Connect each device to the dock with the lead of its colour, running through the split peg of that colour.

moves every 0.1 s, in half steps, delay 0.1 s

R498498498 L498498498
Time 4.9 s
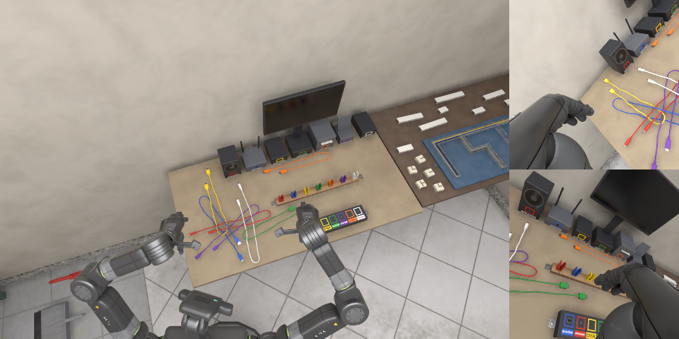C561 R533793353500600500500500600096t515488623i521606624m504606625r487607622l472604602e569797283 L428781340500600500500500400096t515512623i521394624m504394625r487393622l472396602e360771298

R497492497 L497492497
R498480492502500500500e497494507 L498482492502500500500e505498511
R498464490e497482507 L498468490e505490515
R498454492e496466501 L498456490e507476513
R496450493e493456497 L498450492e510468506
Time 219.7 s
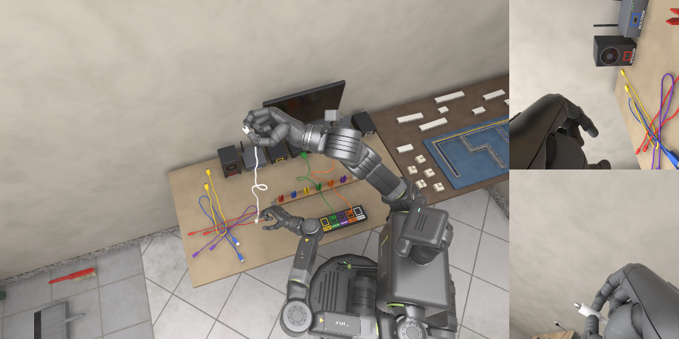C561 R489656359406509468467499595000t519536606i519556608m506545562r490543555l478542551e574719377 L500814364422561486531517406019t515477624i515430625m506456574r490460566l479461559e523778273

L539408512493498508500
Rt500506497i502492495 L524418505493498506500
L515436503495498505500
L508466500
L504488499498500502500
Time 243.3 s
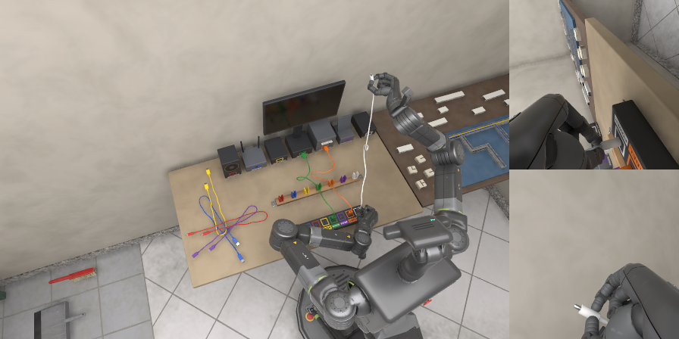C561 R597727465426520564566499575000t518534606i519555608m506544564r490543557l478542552e671772412 L604847387475552582405502470000t513460623i516445626m506455563r490457556l478459551e516805346

L496502499498500500500
L498492498500500500500t504481492i504524489m500500502r500501501l500500501e503490503
L498492498t502498498i501505496m500500506r500502504
L500490498t501511500i499489499m500501510r500501506l501503505
L499470496t500513501i498487499m500502508r500501505l501502507
L500446498504500501500t500513501i498486500
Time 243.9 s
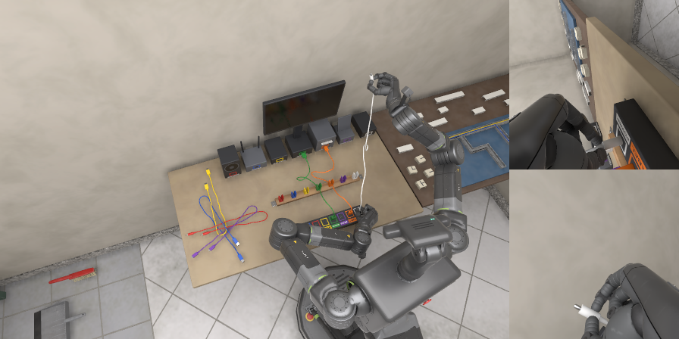C561 R597727465426520564566499575000t518534606i519555608m506544564r490543557l478542552e671772412 L604846388475552582405502470000t516463623i517444625m506456569r490459560l478459553e516804346

L500424518513500503500t500506501i499494500m500500502r500500502e503452516
L500410539522500507500t500501500r500500502e508440519
L500402555531498512500i500501500r500500502e512440518
L500406564538498514500r500500502e516448515
L499406568540500514500e513448512
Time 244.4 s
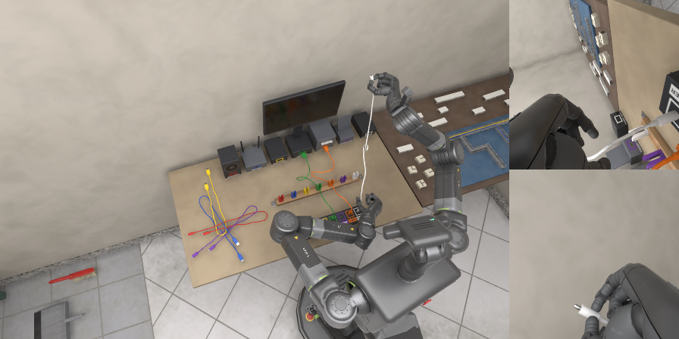C561 R597727465426520564566499575000t518534606i519555608m506544564r490543557l478542552e671772412 L604825395472538588405501470015t515474624i515432625m507457574r490459564l478461559e518792350

L498414564538500512500r500501501
L497428554531500512500
L498446539524500509500
L498472519
L499490504504500501500
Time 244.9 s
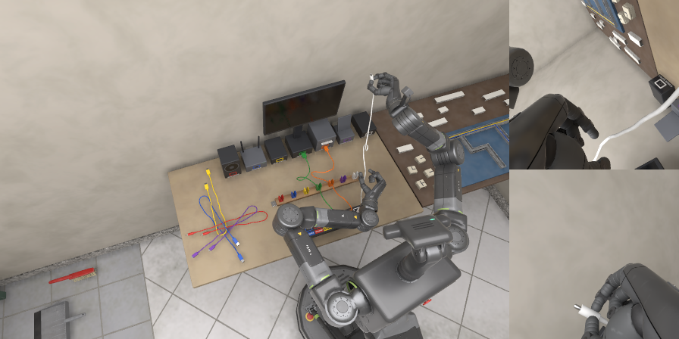C561 R597727465426520564566499575000t518534606i519555608m506544564r490543557l478542552e671772412 L604804412469507595405500469015t515474624i515432625m507457574r490460566l479461559e520781352

hold
hold
L502508502t500498500i500502500
L504516507t500495500i500504500
L503512505
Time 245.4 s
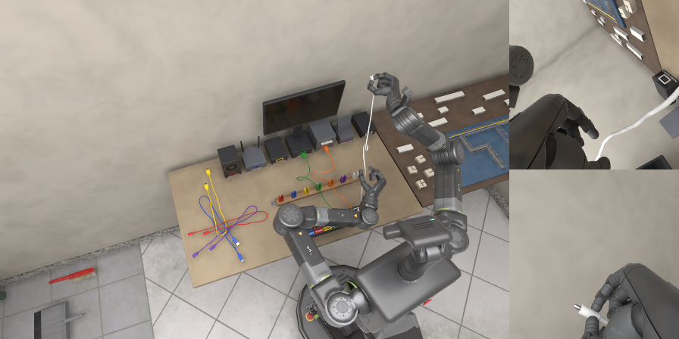C561 R597727465426520564566499575000t518534606i519555608m506544564r490543557l478542552e671772412 L604804413469505595405500469013t515473624i515433625m507457574r490460566l479461559e520782352

Lt500496500i500504500
Lt499496500i500504500
L499498496t499496500i500504500
Lt500496500i501504500
Lt500496500i500504500
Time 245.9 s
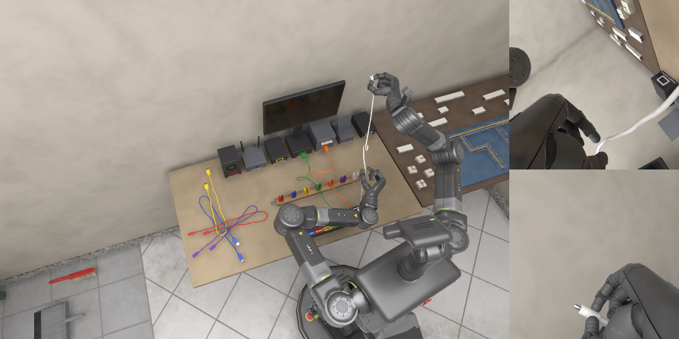C561 R597727465426520564566499575000t518534606i519555608m506544564r490543557l478542552e671772412 L605805414469505595405500469003t515466624i515439625m507457574r490460566l479461559e521783353

Lt500496500i500504500
Lt500496500i500504500
Lt500496500i500505500
Lt500495500i500505500
Lt500495500i501505500
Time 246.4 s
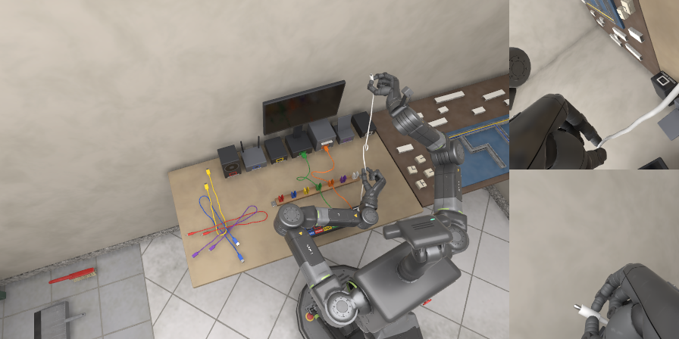C561 R597727465426520564566499575000t518534606i519555608m506544564r490543557l478542552e671772412 L605805414469505595405500469000t515462625i516445626m507457574r490460566l479461559e521783353

Lt500493500i501506499
Lt500492499i501507498
Lt500492498
Lt501486496i503515495m500500498r500500499l500500499
R499500496 L500500500498500498500t502480493i504522492m500500497r500500497l501500497
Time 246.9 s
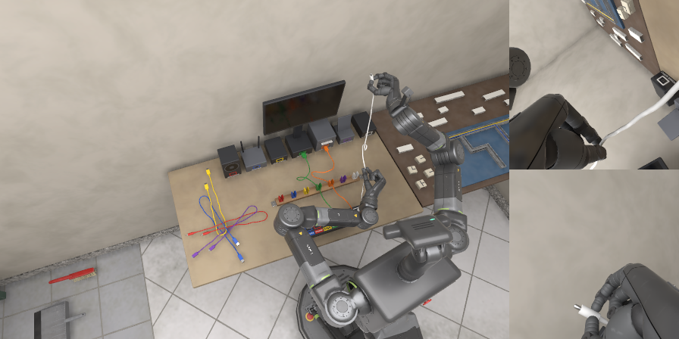C561 R597727465426520564566499575000t518534606i519555608m506544564r490543557l478542552e671772412 L605805414469505595405500469000t515459626i516445627m507457574r490460566l479461559e521783353

R498512498500502498500 L501512504489500496500t502477491i504524490m500500497
R498526500 L502524508478500493500m500500497r500500497e502496502
R497542503497504497500 L503538516464500487500m500500497r500500497l501500498e502494502
R497550505495504495500 L505548521456500485500m500500497l500500498
R497556505495504495500 L505552523451500484500m500500497r500500497l500500498
